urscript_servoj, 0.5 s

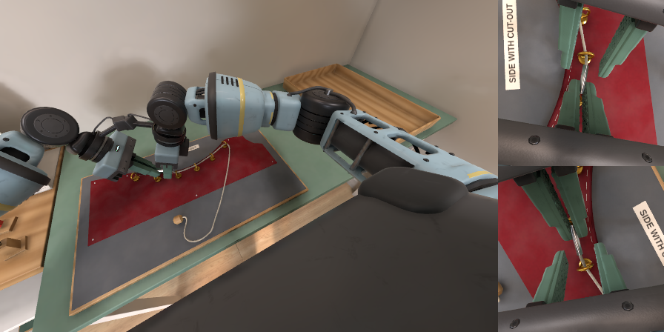R joints 110 14 -78 85 79 -76 -4, 560 41 60, 10 35 -93, 96 -30 -1, 32. L joints 107 30 -74 80 103 -78 -60, 570 77 61, -15 -52 -84, -96 27 0, 5. Torso joints 315. Base. Camera 208 -34 447, 53 -28 -80, -46 -89 0
servoj([1.9285, 0.2526, -1.3701, 1.4907, 1.3821, -1.3244, -0.0684]) # right
rq_move(180) # right
servoj([1.8728, 0.5223, -1.2918, 1.3994, 1.8056, -1.3615, -1.0474]) # left
rq_move(243) # left
set_torso([0.315])
set_base([0.000, 0.000, 0.0000])

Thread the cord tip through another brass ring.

servoj([1.9284, 0.2527, -1.3701, 1.4918, 1.3818, -1.3244, -0.0674]) # right
rq_move(254) # right
rq_move(254) # left
